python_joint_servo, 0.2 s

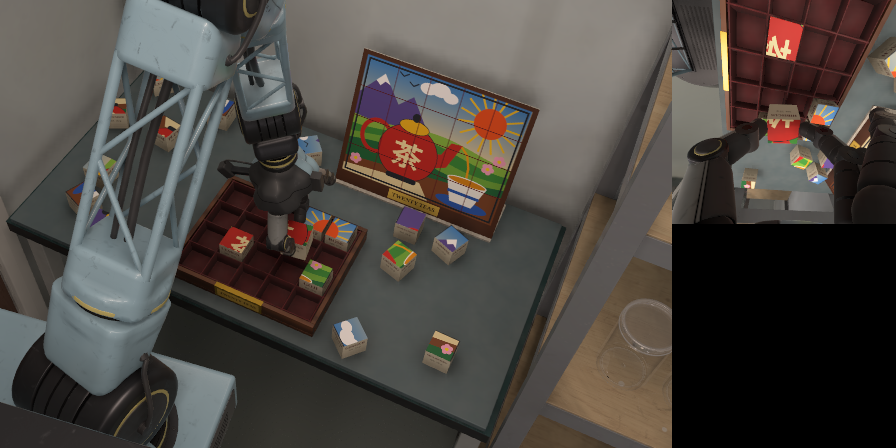R joints 20 24 16 135 -38 23 29, 519 -91 133, 4 -14 -99, 100 0 4, 40, tips 0 -34 176, 30 114 166, 0 30 178, -30 113 166. Torso joints 573. Base. Camera -281 -322 1242, 60 12 -79, 27 -96 6
arm.servo_j([0.356, 0.413, 0.272, 2.350, -0.657, 0.410, 0.499])
arm.gripper.move(0.040)
arm.move_thumb(0.000, -0.034, 0.176)
arm.move_index(0.030, 0.114, 0.166)
arm.move_middle(0.000, 0.030, 0.178)
arm.move_ring(-0.030, 0.113, 0.166)
torso.move(0.573)
base.move(0.000, 0.000, 0.000)

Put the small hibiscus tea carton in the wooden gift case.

arm.servo_j([0.235, 0.416, 0.244, 2.360, -0.614, 0.425, 0.679])
arm.gripper.move(0.026)
arm.move_thumb(0.000, -0.031, 0.176)
arm.move_index(0.030, 0.113, 0.166)
arm.move_middle(0.000, 0.026, 0.177)
